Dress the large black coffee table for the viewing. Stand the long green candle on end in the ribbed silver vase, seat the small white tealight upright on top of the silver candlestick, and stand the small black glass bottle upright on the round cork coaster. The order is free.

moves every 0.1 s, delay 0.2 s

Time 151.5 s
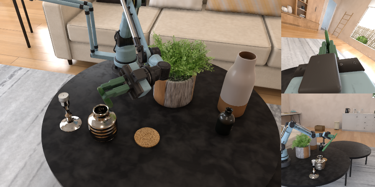C539 R474604378421486440454448572013

R491489529486515505500
R491490530486515505500
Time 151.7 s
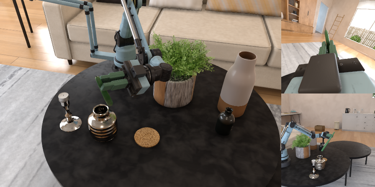C539 R472600386415476452466456583013

R490492529486514505500
R490493530486514505500
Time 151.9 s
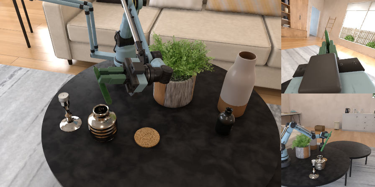C539 R471599390413471461473462589013

R490495529486514505500
R490498529486515504500
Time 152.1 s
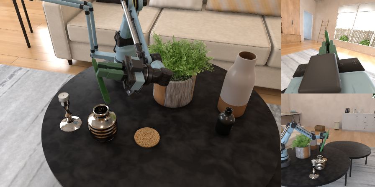C539 R469597396411464473483470594013

R491502527486515504500
R492504525486514505500
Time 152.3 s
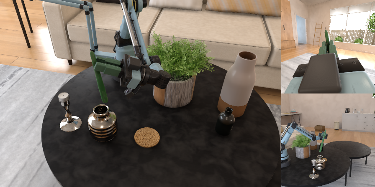C539 R467596402410459486494479598013

R495506519488511504500
R497507514491509503500
